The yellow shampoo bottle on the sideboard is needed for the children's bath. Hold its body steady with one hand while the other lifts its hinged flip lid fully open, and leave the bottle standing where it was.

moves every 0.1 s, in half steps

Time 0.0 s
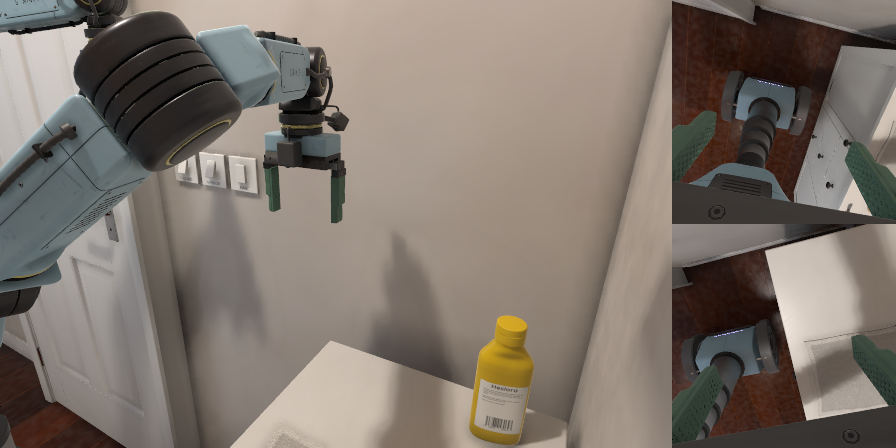C520 R489551405500600500587500450110e467502334 L401520446500600500587501451110e328481440

hold
R506504498501504497500
R517512495501508491500
R535524491505518482500
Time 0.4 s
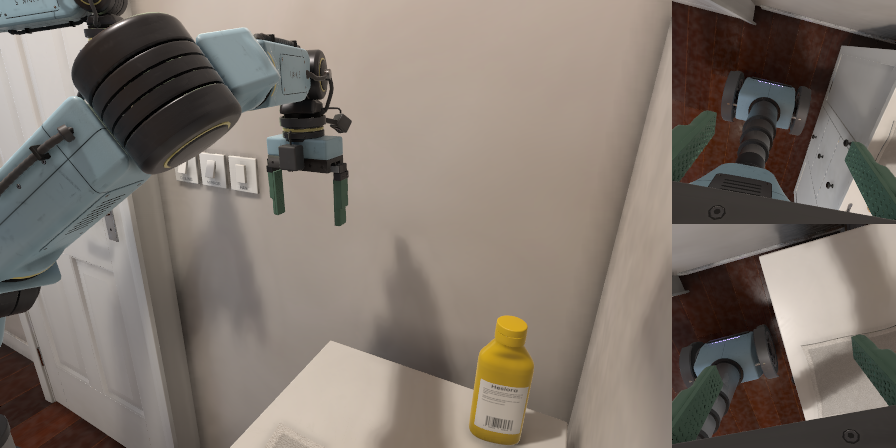C520 R492553404505600501584496446110e467502333 L401520446500600500587501451110e328481440

R550536486506528473500
R564544482508534466500
R571548480509538463500
R572548477511538461500
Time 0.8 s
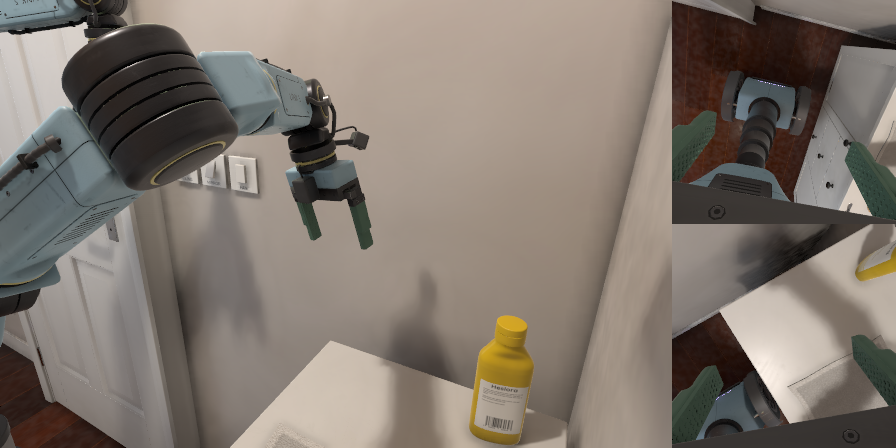C520 R506563400530595503564482425110e467505328 L401520446500600500587501451110e328481440

R572548475513538460500
R571548473513540460500
R571548471512540458500
R568546468512538458500
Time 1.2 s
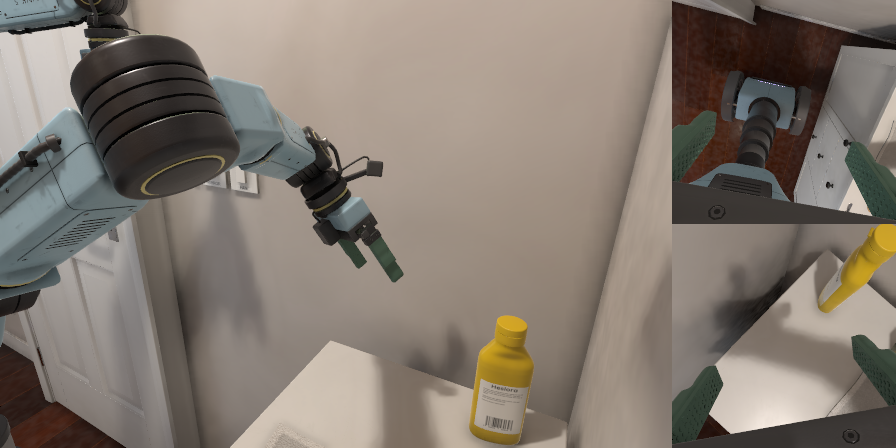C520 R521573394557582498533474409110e468507327 L401520446500600500587501451110e328481440

R565546467513538460500
R566546462515540460500
R565544459514538458500
R563542455514536458500
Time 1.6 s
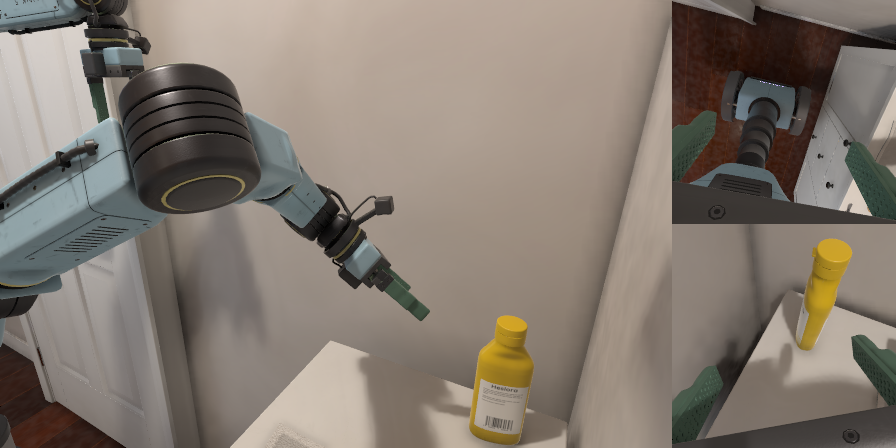C520 R535583386577562486499479402110e472511331 L401520446500600500587501451110e328481440

R562542451516534457500
R556540451516532457500e526546521
R549538451516528459500e522546518
R538526461513520469500
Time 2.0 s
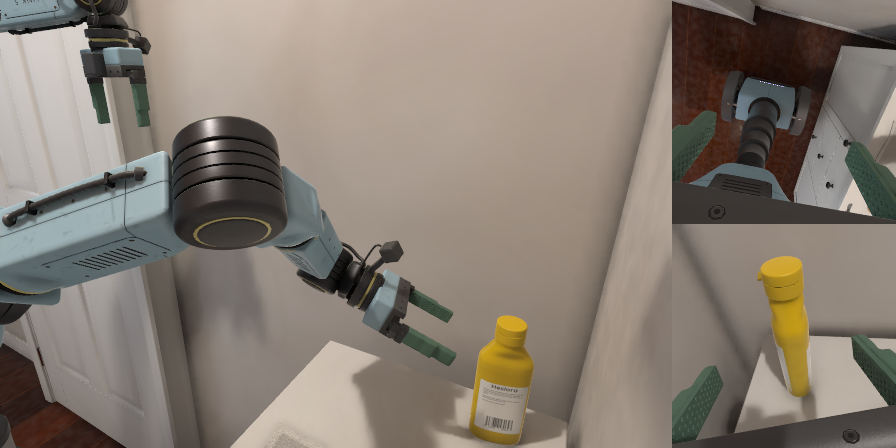C520 R547591375588540473473495404110e478521335 L401520446500600500587500451110e328482440

R523518474509512481500
R513508488505504490500
hold
hold
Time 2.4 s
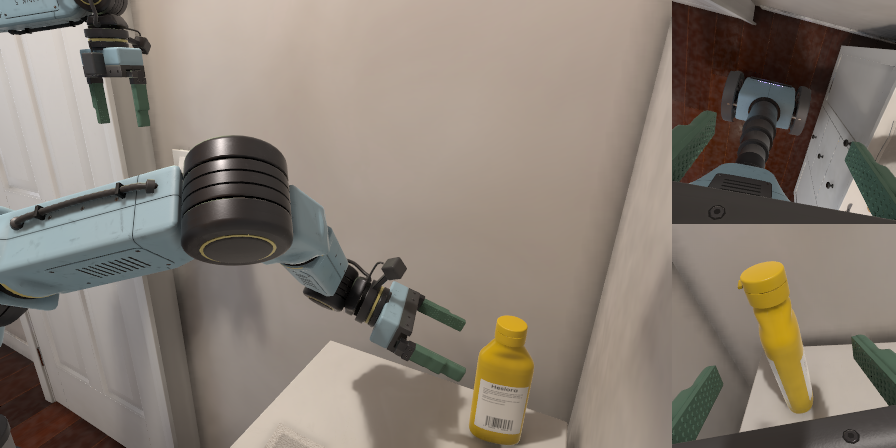C520 R550593373590534472470500405110e479525336 L401520446500600500587501451110e328482440

R502502499500500500500
R513508496
R531518492500500500492
R552532486500498500500
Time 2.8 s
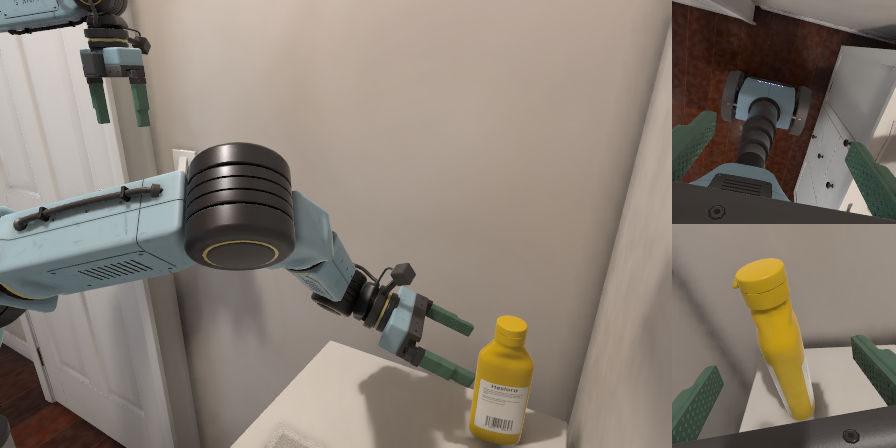C520 R554595372590534472470500405102e480527336 L401520446500600500587501451110e328482440

R565540481500496500475
R565538481e510526524
R558530484500498500476
R546520487
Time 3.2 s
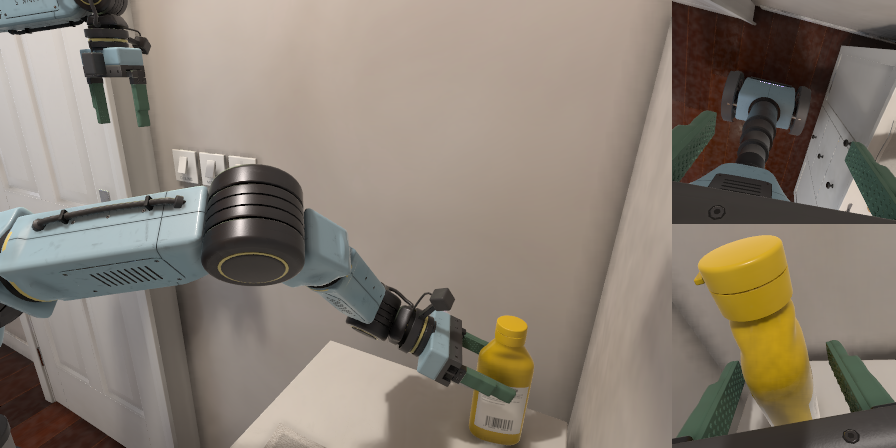C520 R566602368590534473471500404070e482533341 L401520446500600500587501451110e328481440

R535512491
R520506496
hold
hold
R499500498500500500467
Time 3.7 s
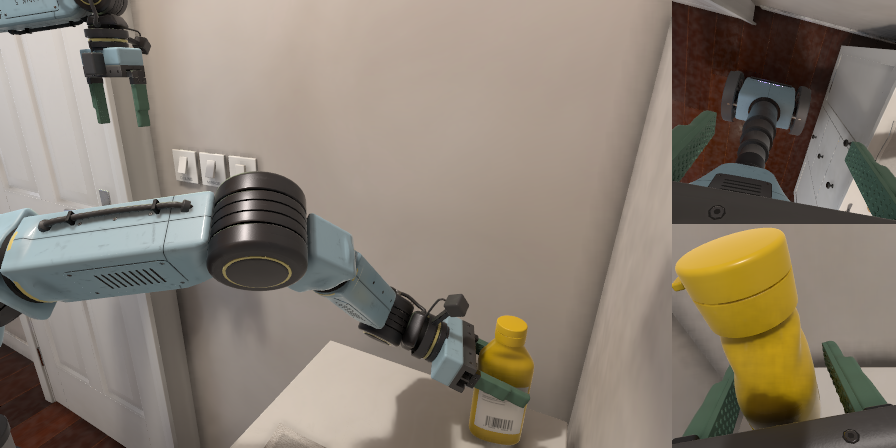C520 R571604367590534473472500404064e482535342 L401520446500600500587501451110e328482440

R499500498
hold
hold
hold
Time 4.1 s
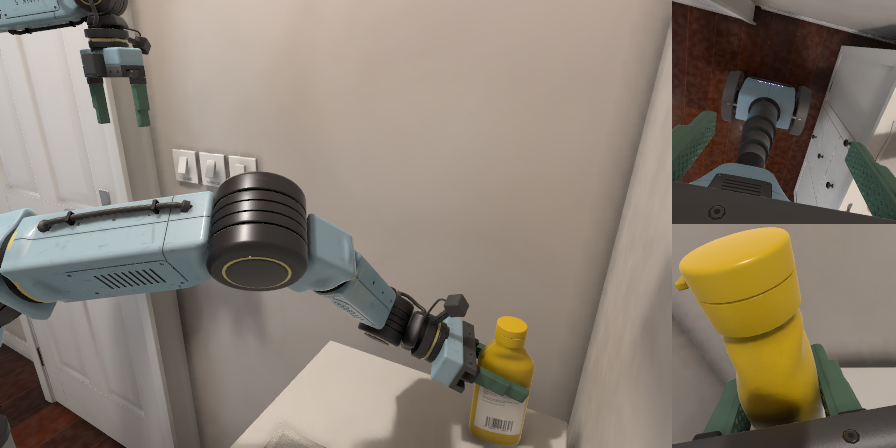C520 R571604367590534473472500404043e482535342 L401520446500600500587501451110e328482440

hold
R500498500
R500484500
R500468500
R501452502
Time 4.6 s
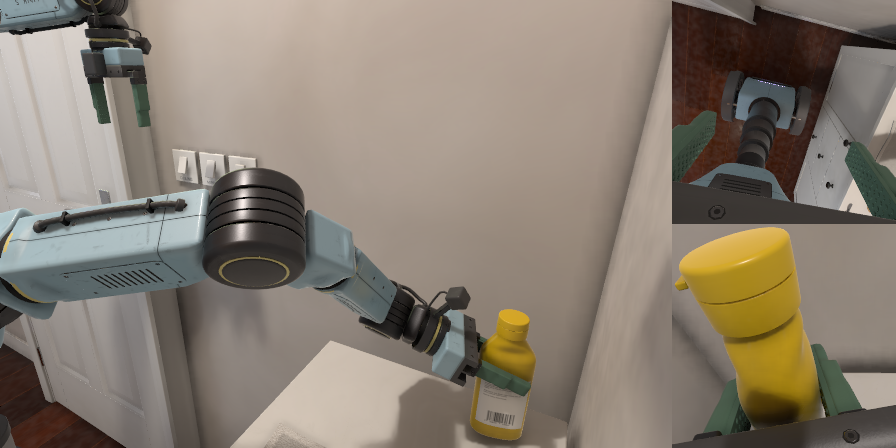C520 R571600367590534473472500404043e482534340 L401520446499600500587501451110e328482440

R499446503
R501454502
R500470500
R499484498
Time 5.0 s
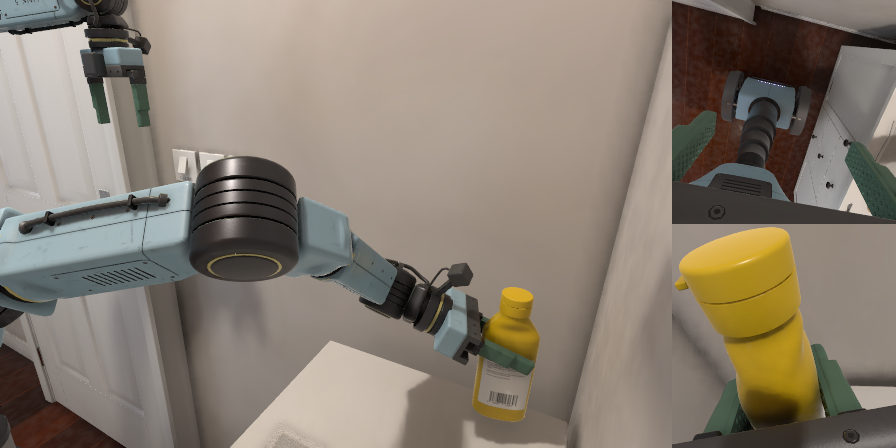C520 R571592367590534473472500404043e480530336 L401520446499600500587501451110e328482440

Re499492503
hold
hold
R487500511500494500500 L506504498499500496500
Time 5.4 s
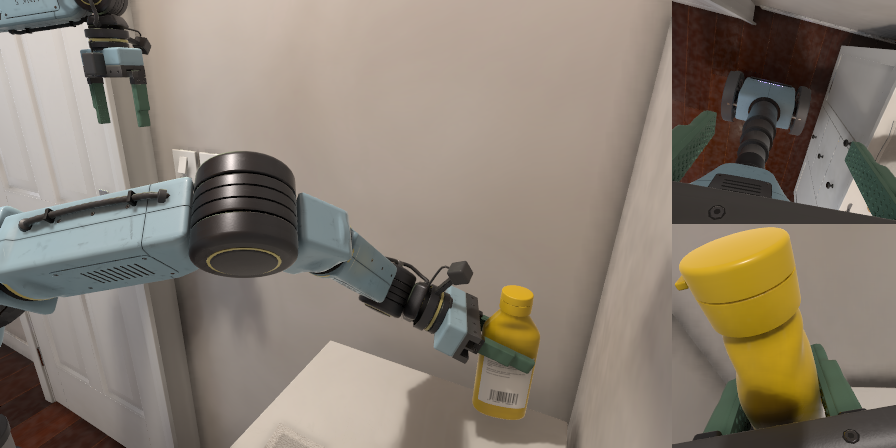C520 R571591367590534473472500404043e480529337 L401520446499600500587501451110e328481440

R471498522500488500500 L511508496496500493500
R449496537500480500500 L522514495492500488500
R429496554500472500500e489484472 L536522495488500481500
R415496564502468499500e488480476 L554532491483500472500
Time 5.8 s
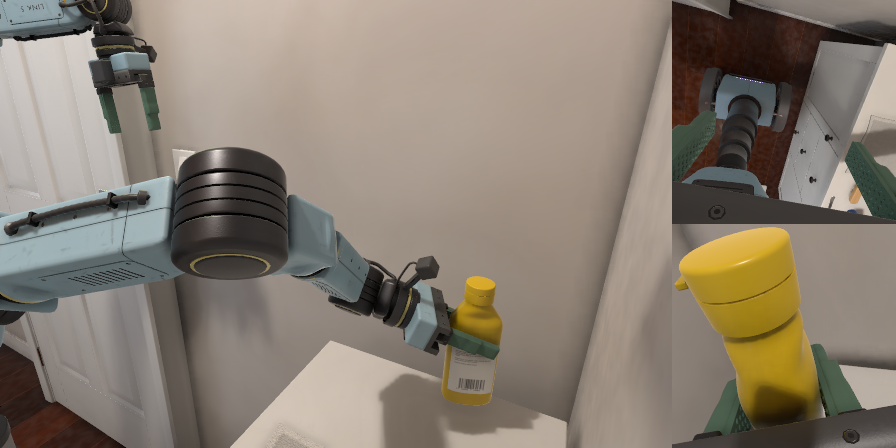C520 R558591376593534489489500401043e479527331 L407524445511599493586487451110e328483443

R408496569502466499500e490482480 L568540489480500464500
R407496569500464500500e491484486 L575544487477502461500
R405498570500462500500e493484490 L579546485474502458500
R405498572500460500500e494488494 L579546485474500458500
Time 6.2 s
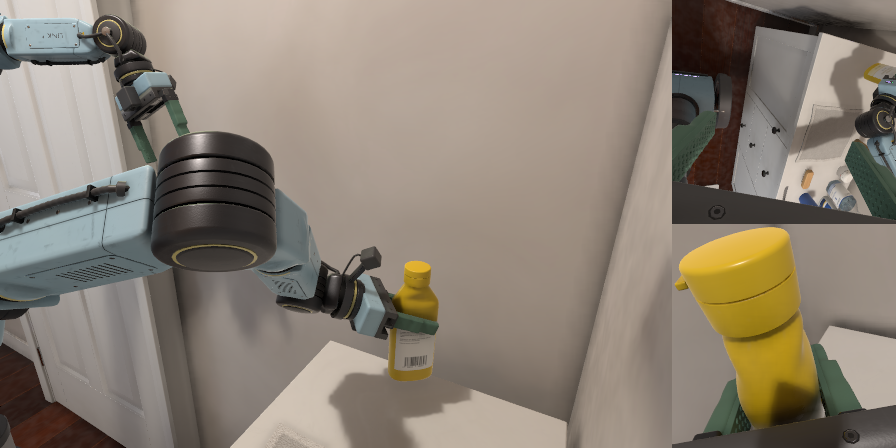C520 R538591391593534515515500401043e477523328 L424534442539589477577455456110e328489452

R405496572500462500500e496490501 L578544488476500457500
R405496572500462500500e498492507 L579542485476502457500
R405496572500460500500e499494511 L580542487476500457500
R405498572500460500500e502498508 L578542488476500457500
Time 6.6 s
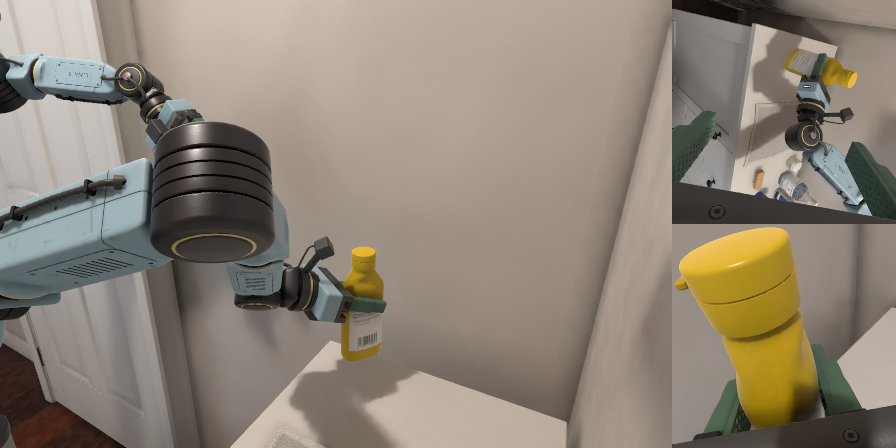C520 R518590406585534540543500410043e476522329 L441543439563568462559427466110e331500463

R405498570500460500500e504502513 L576540489475500455500
R405498570500460500500e505502522 L576542489474502456500
R405498570500462500500e507500527 L574540489474502458500
R405498570501462502500e506498534 L568536489477500461500
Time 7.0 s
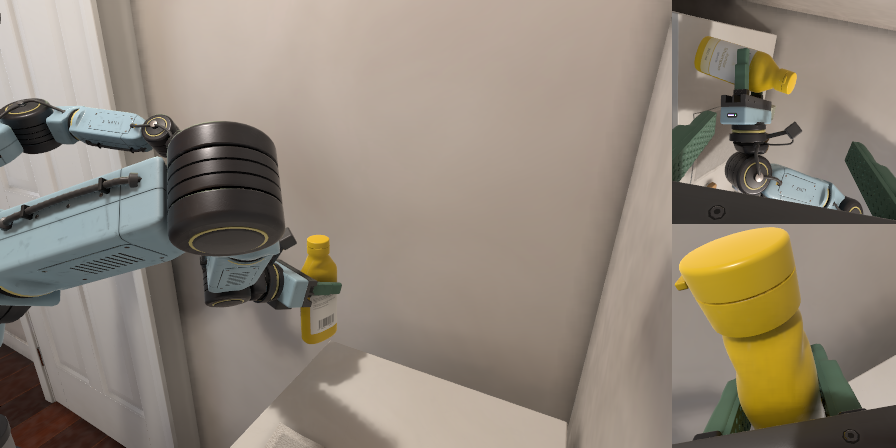C520 R498590421570534562567500425043e477522333 L457552436579537451532407481110e339523473

R406498567501462502500e506496538 L558530490481500466500
R412496561500462500500e503494541 L540522494486500475500
R423498554500468500500e502494539 L525514498491500484500
R443498539500476500500e501496529 L514508498495500491500
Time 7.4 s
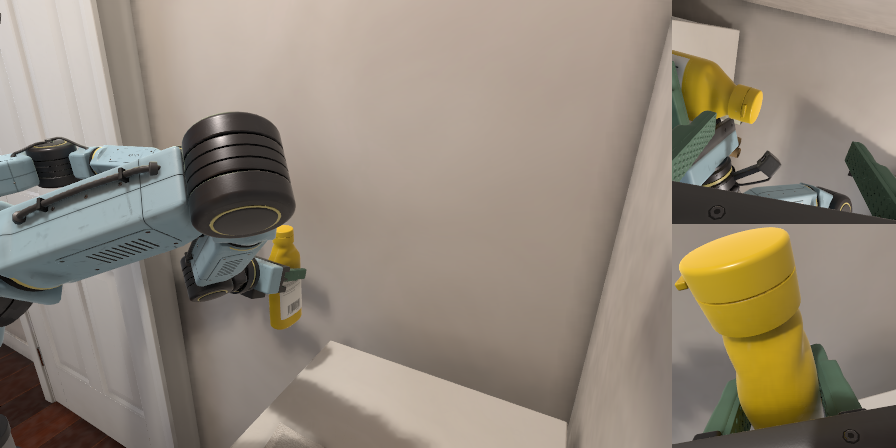C520 R480590434552534578583500444043e478521342 L465556435584519449516402490110e345544474

R465500522500486500500e500498521 L510506499496500495500
R486498509e501498508 L506502498
R497498503500498500500e499500503
R500500500e499500498
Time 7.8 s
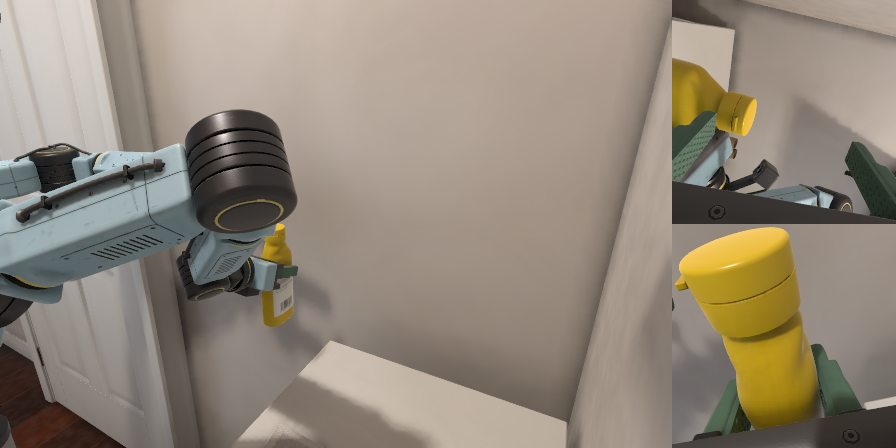C520 R477590436549534580585500448043e478521344 L466557435584517448515402491110e346547473

hold
L499500498
R500498500 L501502491
L503504484
L511502482
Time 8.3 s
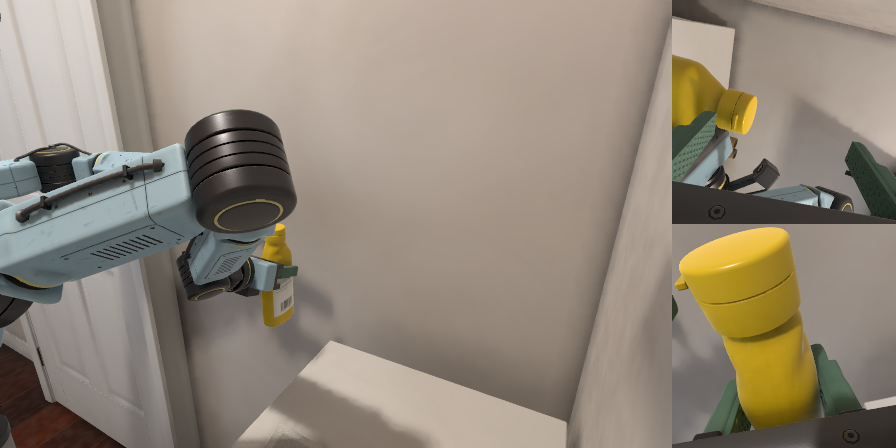C520 R477590436549535580585500448043e478521344 L466557434584517449515402491110e346547473

L520500483
L521498487
L515496489
L507492496
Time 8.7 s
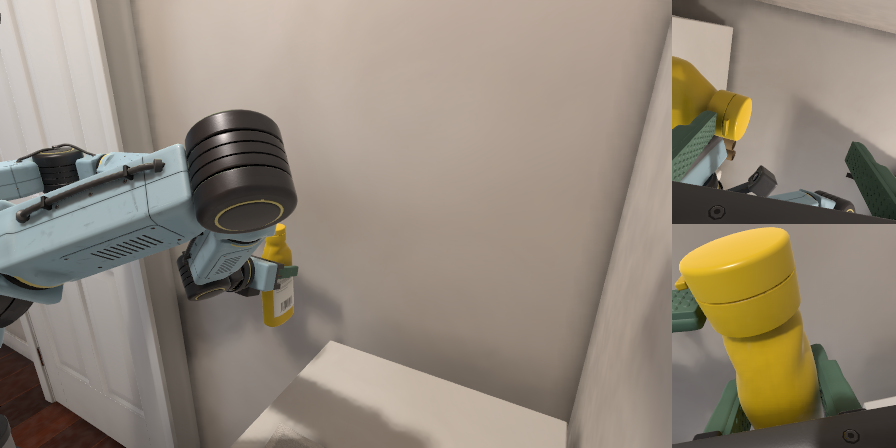C520 R477590436549534580585500448043e478521344 L470557431584518449515402491110e350547470

L503486497
L501482497
L501480497
L503478497
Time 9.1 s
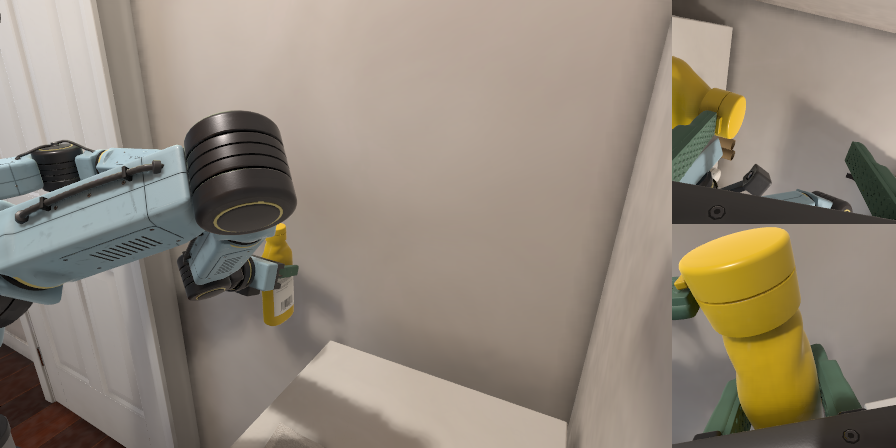C520 R477589436549534580585501448043e478521344 L470555431584519449516402490110e350545470

L505476496
L505474494
L505482496499500498500
L508484493
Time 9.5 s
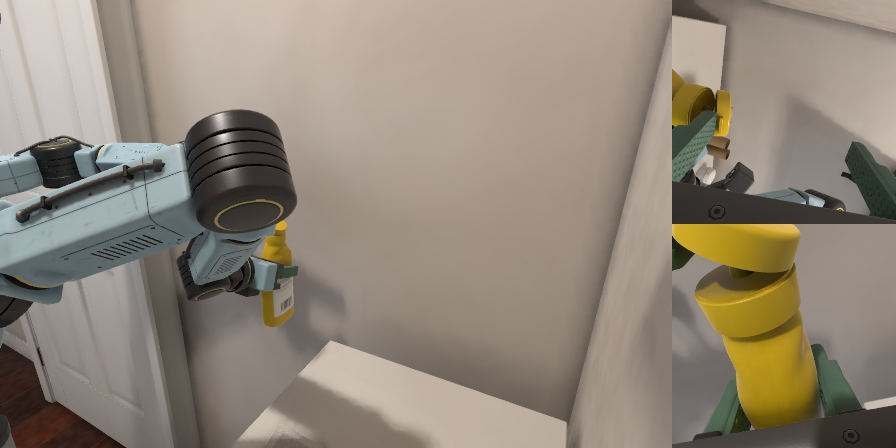C520 R477590436549535580585500448043e478521344 L471550430584518449515402491110e351543469

L513486489
L521490487
L524494484
L528498481
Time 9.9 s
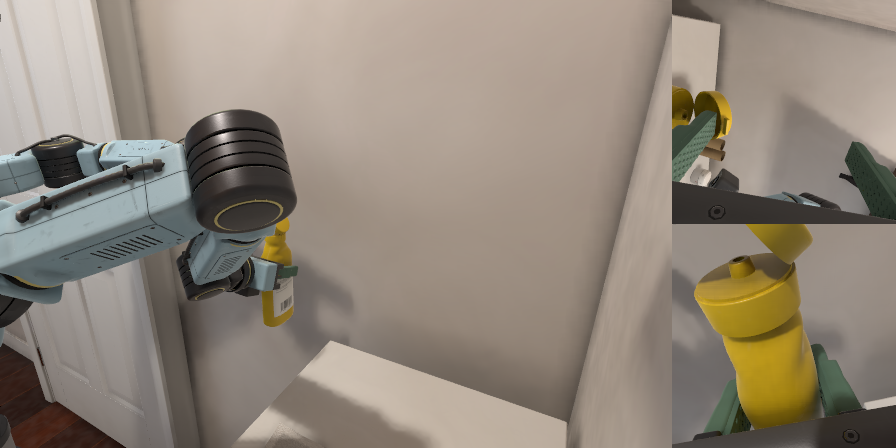C520 R477590436549535580585500448043e478521344 L475548427584518448515402491110e355542465

L529500480
L529504480
L528506483
L523506486
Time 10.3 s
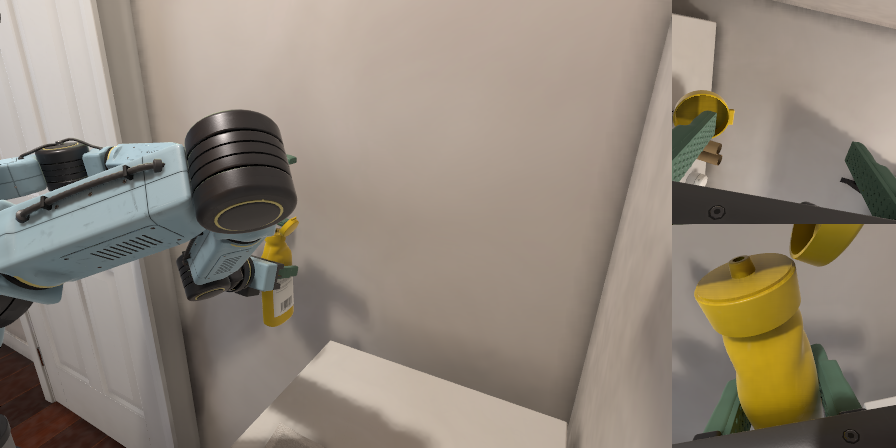C520 R477590436549534580585500448043e478521344 L482549423584517448515402491110e361543458

L515504489
L510504493
L505502496
L500496500
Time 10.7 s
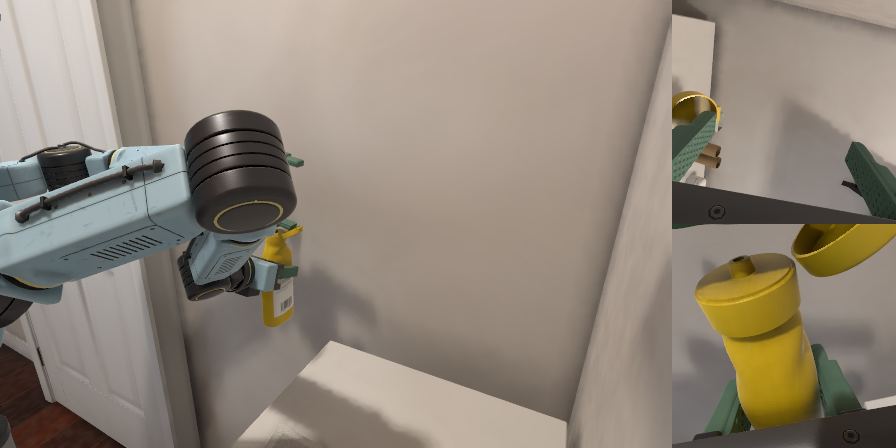C520 R477590436549535580585500448043e478521344 L484549422584518449515402491110e364544455

L489488506
L472482517
L455482529e456476547
L441486538
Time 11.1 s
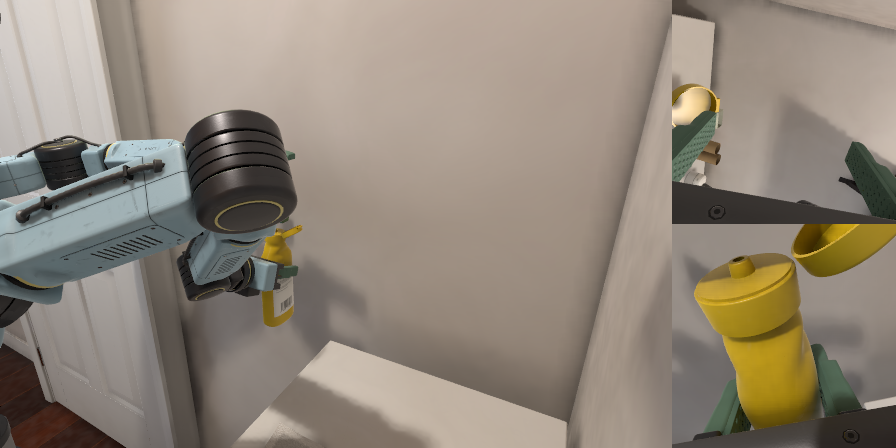C520 R477590436549534580585500448043e478521344 L479546425584517449515402491110e359541461

L433492540
L441496538
L453498530
L475500514
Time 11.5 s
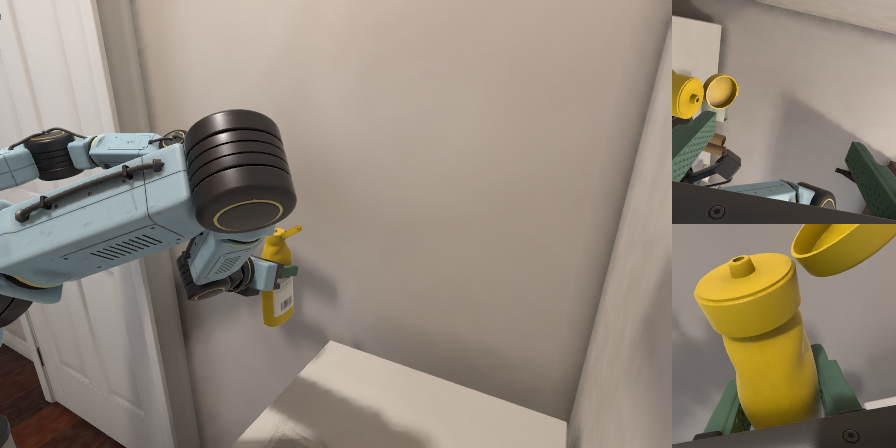C520 R477590436549534580585500448043e478521344 L466545433584517449515401491110e347539472

hold
hold
hold
R512498492500504500500
